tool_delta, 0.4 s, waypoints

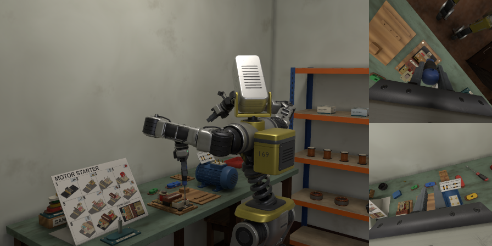R 143 297 2176, -59 62 51, 66 0 75, 17. L 1 521 1894, 11 99 -1, -10 0 -99, 32. Base. Camera 717, 0 14 99, 100 0 0

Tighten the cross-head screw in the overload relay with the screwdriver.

R500500500500500500500 L500500500512500393491 B501500500
